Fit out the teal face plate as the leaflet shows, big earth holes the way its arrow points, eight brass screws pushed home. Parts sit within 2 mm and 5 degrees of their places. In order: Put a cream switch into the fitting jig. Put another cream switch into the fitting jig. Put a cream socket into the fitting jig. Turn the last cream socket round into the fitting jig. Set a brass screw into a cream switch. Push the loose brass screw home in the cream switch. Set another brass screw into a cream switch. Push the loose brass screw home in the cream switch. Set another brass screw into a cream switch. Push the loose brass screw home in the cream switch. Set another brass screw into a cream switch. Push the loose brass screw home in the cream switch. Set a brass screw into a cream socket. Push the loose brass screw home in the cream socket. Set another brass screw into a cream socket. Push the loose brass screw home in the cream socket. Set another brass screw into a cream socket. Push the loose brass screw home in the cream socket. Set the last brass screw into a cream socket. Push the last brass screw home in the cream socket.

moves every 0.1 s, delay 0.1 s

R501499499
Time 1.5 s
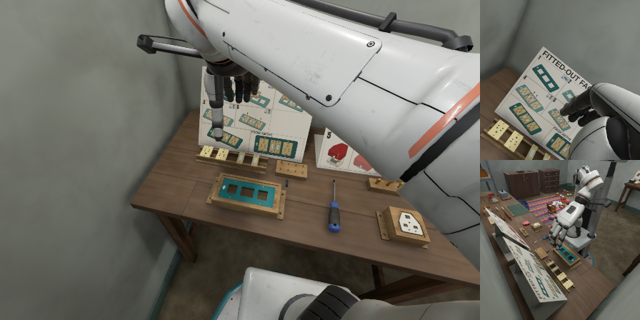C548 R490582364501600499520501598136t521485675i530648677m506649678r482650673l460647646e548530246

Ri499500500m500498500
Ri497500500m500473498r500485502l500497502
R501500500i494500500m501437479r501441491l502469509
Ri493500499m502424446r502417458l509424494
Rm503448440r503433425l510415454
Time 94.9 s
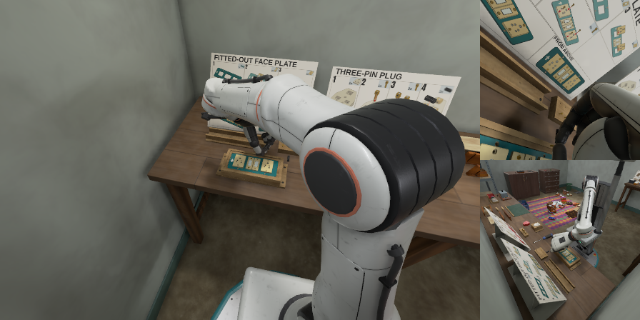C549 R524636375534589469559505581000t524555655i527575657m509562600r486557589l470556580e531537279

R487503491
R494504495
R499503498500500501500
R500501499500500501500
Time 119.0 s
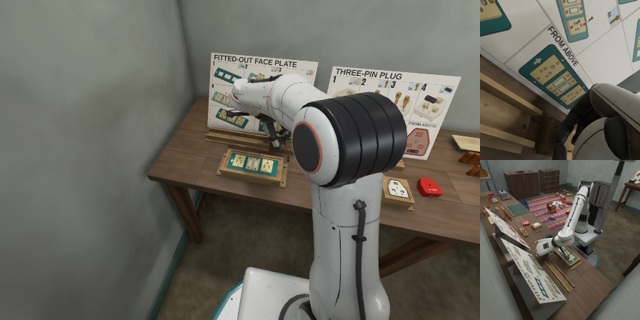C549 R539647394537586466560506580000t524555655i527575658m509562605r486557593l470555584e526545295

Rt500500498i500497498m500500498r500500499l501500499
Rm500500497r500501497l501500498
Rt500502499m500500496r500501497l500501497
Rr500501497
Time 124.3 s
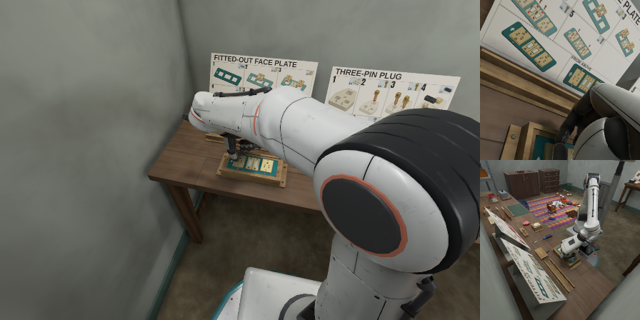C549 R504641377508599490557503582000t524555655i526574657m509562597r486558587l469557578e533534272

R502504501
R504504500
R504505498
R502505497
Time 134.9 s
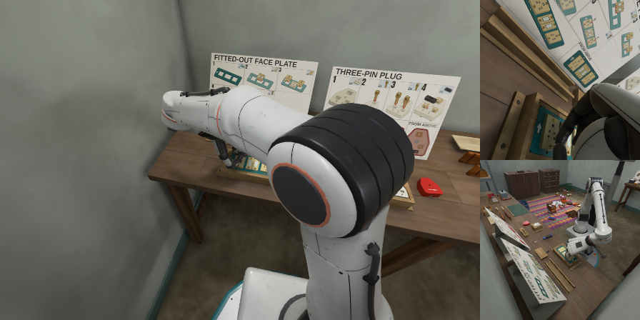C549 R503639365533589468560507580000t524555655i526574657m509562600r486558589l469556580e524539280

R501501499
R501501499
hold
hold
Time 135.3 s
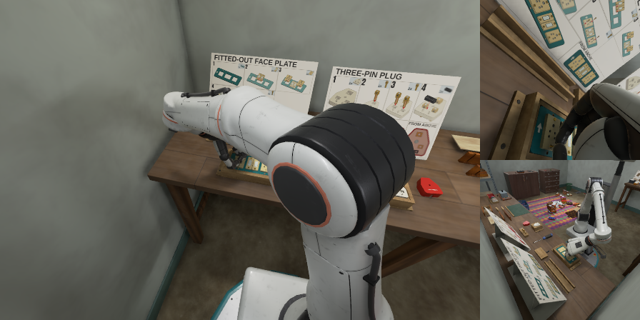C549 R503639365533589468560507580000t524555655i526574657m509562600r486558589l469556580e524538280

hold
hold
R500499500
R500497500
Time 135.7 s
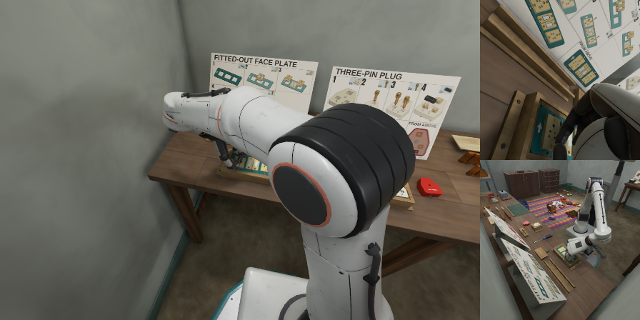C549 R503639365533589468560507580000t524555655i526574657m509562600r486558589l469556580e524538280

R501494499
R501492499
hold
R500498499
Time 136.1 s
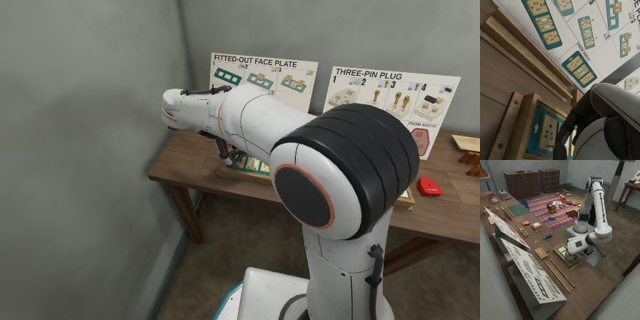C549 R503637365533589468560507580000t524555655i526574657m509562600r486558589l469556580e524538279

hold
hold
hold
R501501499
R502502499
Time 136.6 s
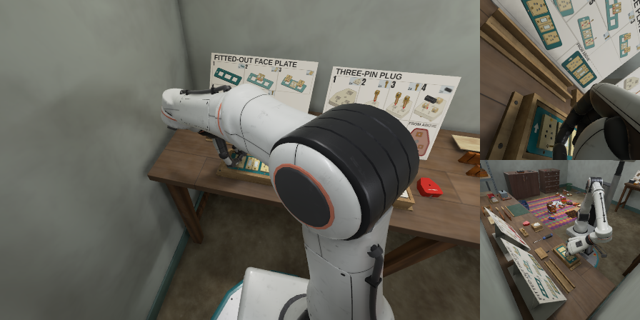C549 R503637365533589468560507580000t524555655i526574657m509562600r486558589l469556580e524538279

R502502499
R502502499
R502502499
R502502499
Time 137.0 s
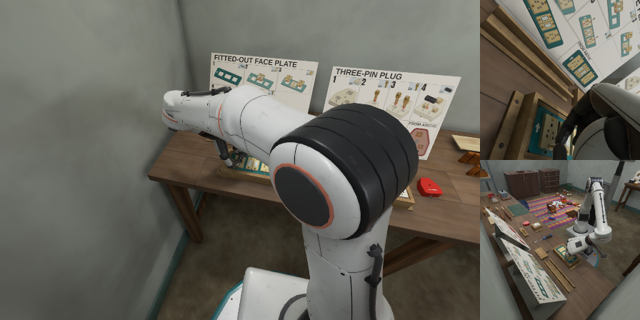C549 R503639365533589468560507580000t524555655i526574657m509562600r486558589l469556580e524538279

R501502500
R501501500
hold
R501500499
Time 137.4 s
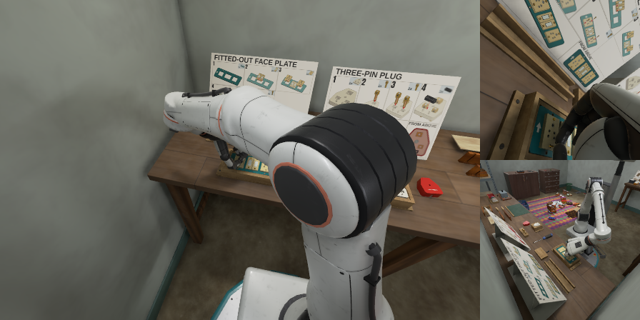C549 R503639365533589468560507580000t524555655i526574657m509562600r486558589l469556580e524538280

hold
hold
R499500499501500500500t502503498i501498498r500500499
R497501499502500501500m500500499r500500498l501500499
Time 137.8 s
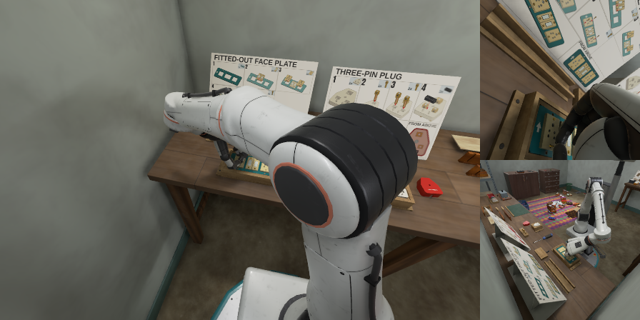C549 R503640365533589469560506580000t524555655i527574657m509562600r486558589l469556580e524538280

R497502499503499504500t502503499m500500498l501500498
R500503499505499507500i500497499m500500498r500501498
R502503498508500510500m500500498
R503501498511500512500
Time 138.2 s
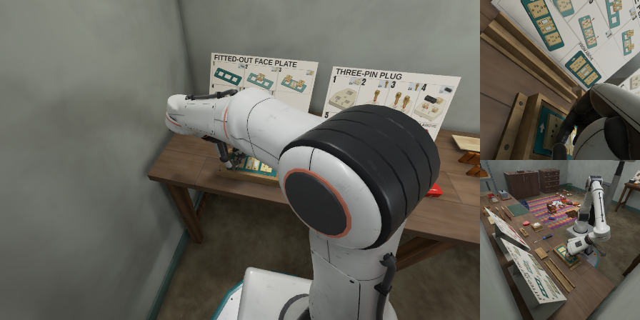C549 R502641366527593474559506581000t524555655i527575657m509562598r486558587l470556579e526537277

R503502497512499513500
R502502497511499513500
R501503497507500508500
R500504499
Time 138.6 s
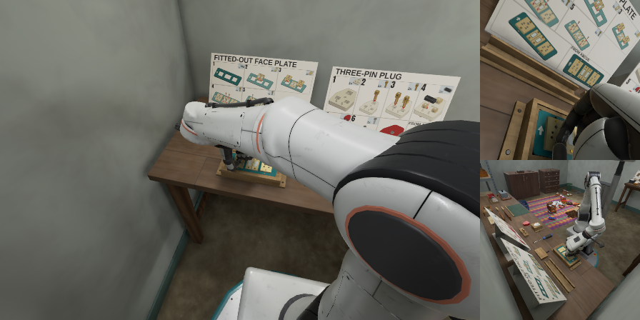C549 R501641366509599490557503582000t524555655i527574657m509562597r486559587l470556579e536532265

R500504500
R502504501
R504504500
R505505498
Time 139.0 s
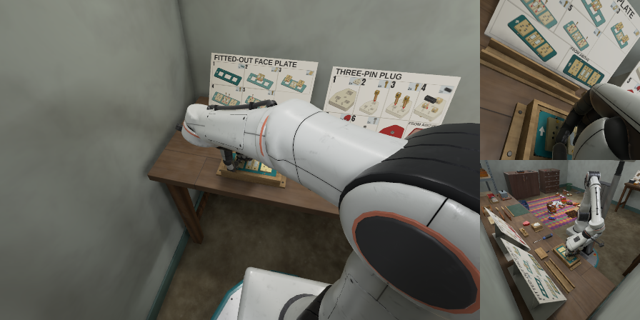C549 R501642366508599491557503582000t524555655i527574657m509562597r486559587l470556579e536532265

R503505497
R501505497
R500505498
R500505499
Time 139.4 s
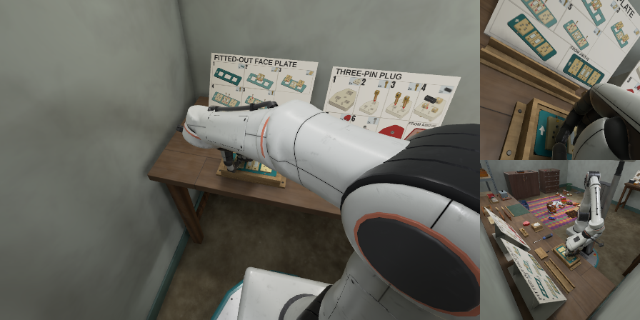C549 R501642366508599491557503582000t525555654i527574656m509562597r486559587l470556579e536532265

R501505500499500500500
R502505499i500498500
R502503499t500501500i500499500
R502500499t500499500i500501500
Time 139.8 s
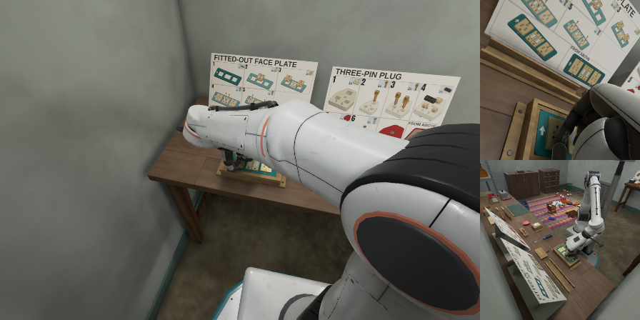C549 R501642366508599491557503582000t525555654i527574656m509562597r486559587l470556579e536532265

Ri500502500
R501499499t500497500i500503500
R501496498t500497500i499504500
R500494497t500494500i499508500m500500501r500500501l500500501
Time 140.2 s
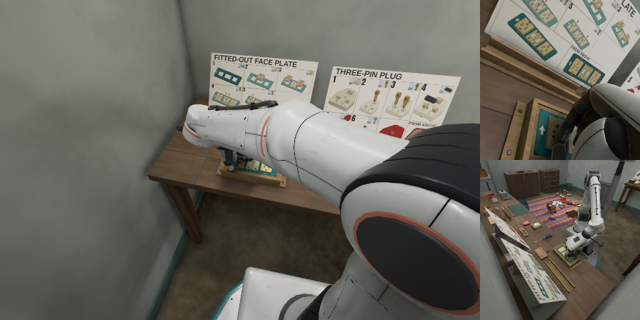C549 R502642366508599490557503582000t525553654i527576656m509562597r486559587l470556579e536532265

R499494495503500502500t500496500i499507500m500500503r500500503l500500502
R498497493506500505500r500498504l501499503
R498498492507500506500m500500503r500498504l501499504
R499499493506500505500m500500503r500500503
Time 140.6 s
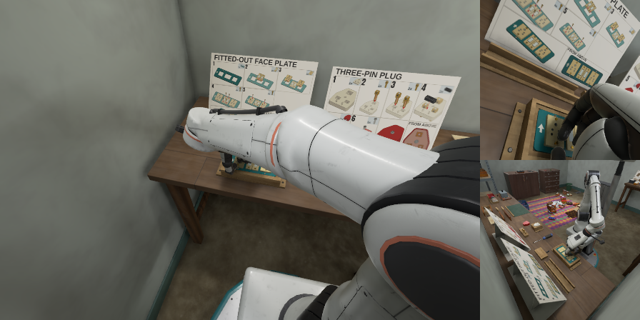C549 R501640364504600496557501582003t524549654i526584656m509562600r486557590l470556581e539532261

R500500496503500503500m500500503r500500503l500500502
R500502498m500500503
R501504500m499500503l500500501
R501505500
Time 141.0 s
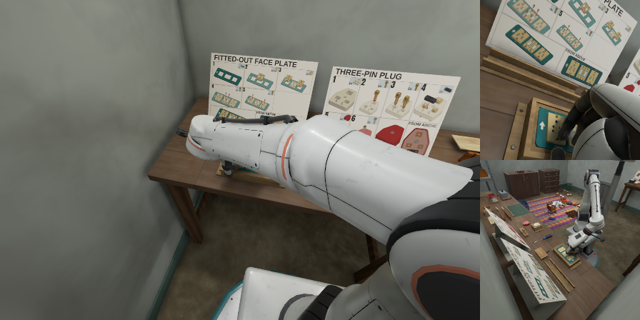C549 R500641362500600500557500582003t524549654i526584656m509562604r486557593l470555584e541531258

R501505500i500501501
R501506499i499501501
Ri499501502
Ri499502502
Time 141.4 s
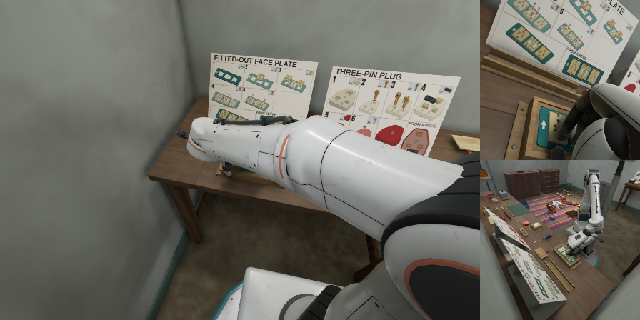C549 R500642363500600500557500582003t524549654i526583655m508561605r486557594l470555584e540531258

Ri499502503
hold
Ri499503503
R501503499
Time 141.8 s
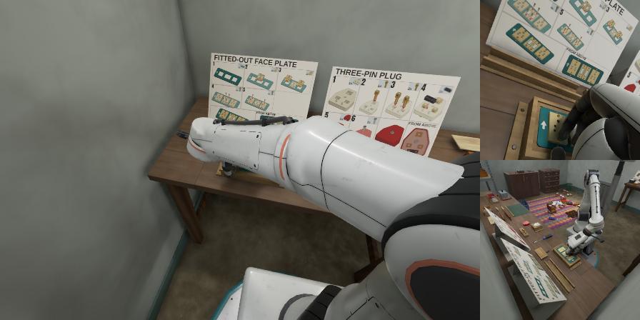C549 R500642363500600501557499582003t524549654i526583655m508561605r486557594l470555584e541531258

R501496499i499503503
R502489499
R510486504498500498500
R519488509496500496500i501499499
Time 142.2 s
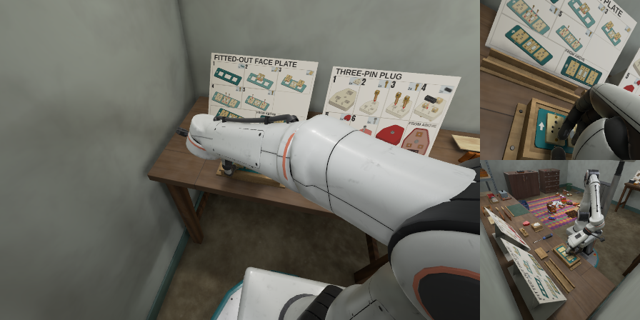C549 R501639363501600500557500582004t524549654i525586658m508562605r486557594l470555584e541531257

R528494514495500494500
R536498518494500493500
R543500521493500493500i500499499
R546499522494501492500
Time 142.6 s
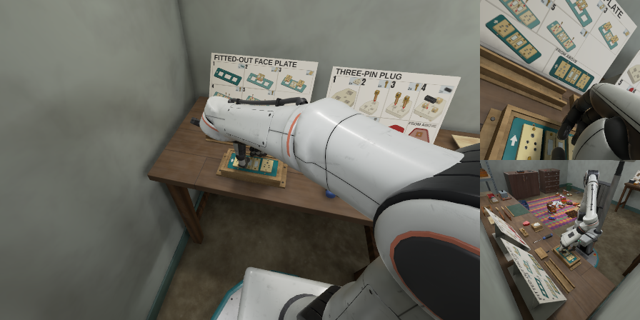C549 R517637370510599489557503582004t524548654i526585657m508562605r486557594l470555584e540532262

R547499523494501491500
R547500523494500491500
R547500523494500492500i499500500
R545500522495501492500
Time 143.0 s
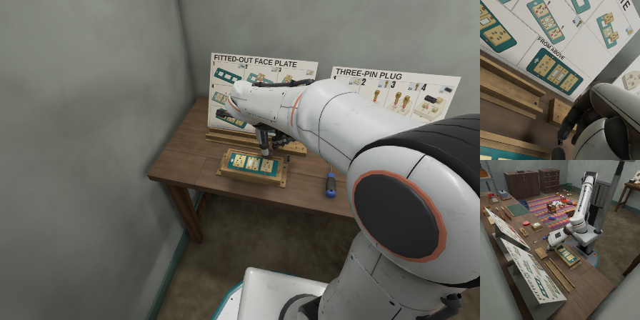C549 R535637379520596480558505581003t524548654i526585657m508562605r486557594l470555584e539533269

R543500521495501491500
R539500519494500491500i501500500
R533503517494500491500
R524507512495500492500
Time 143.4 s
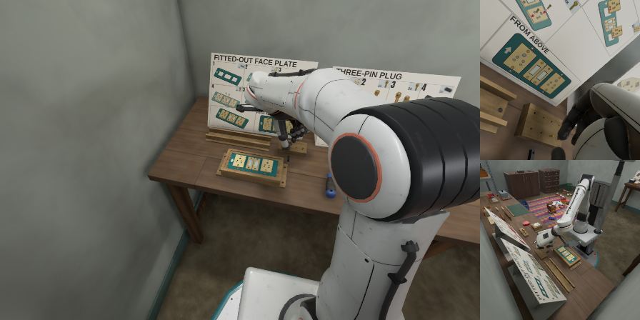C549 R549639388532590469559507580003t524549654i526585657m508562605r486557594l470555584e532539284

R513509506497500494500i499500500
R505508502499499496500
R501505500
hold
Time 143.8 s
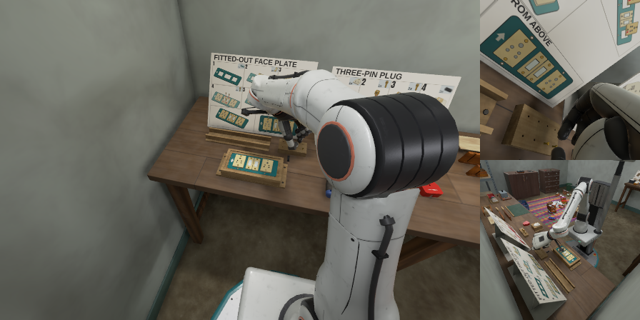C549 R552643390537586466559506580004t524549654i525585657m508562605r486557594l470555584e532541289

hold
hold
R500503500
R499506501
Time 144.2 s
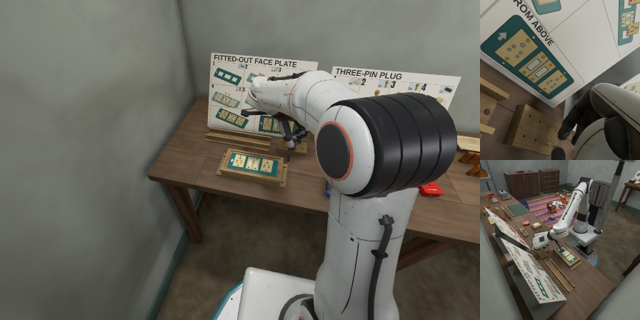C549 R552643390537587466559506580004t524549654i525585657m508562605r486557594l470555584e532541289

R499507500
R500505500i500499500
R501504499
R501502499
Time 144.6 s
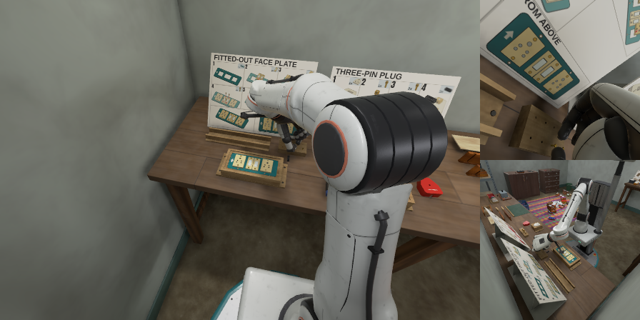C549 R552646391537586466559506580003t524549654i526585657m508562605r486557594l470555584e531542291

R501501499500501500500
hold
R500499499500500500500i501500500
Rt500502500i501497500
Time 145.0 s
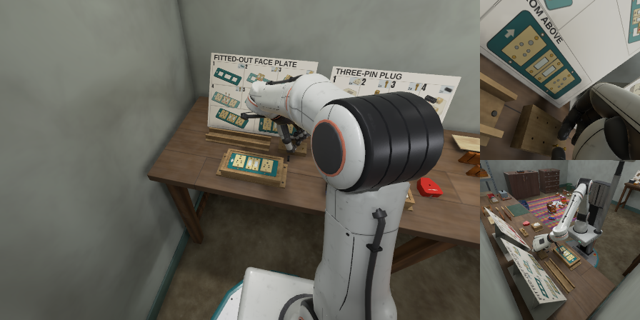C549 R552647391537586466560506580003t524549654i526585657m508562605r486557594l470555584e531542291

Rt500505500i501495500
Ri500494500
Rt500504500i500494500
Rt500503500i500494499
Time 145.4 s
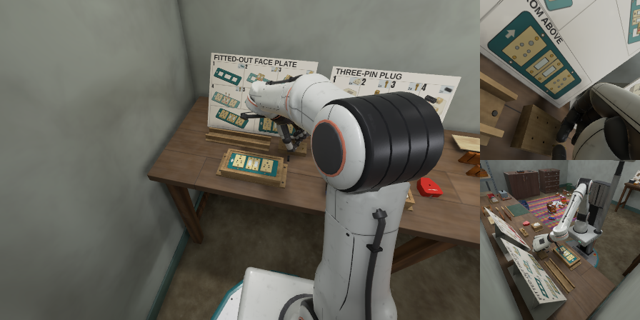C549 R552647391537586466560506580000t525553655i527579657m508562605r486557594l470555584e531542291

Rt500503500
Rt500504500i500497500
Rt500504500i500498500
Rt500500499i500499499
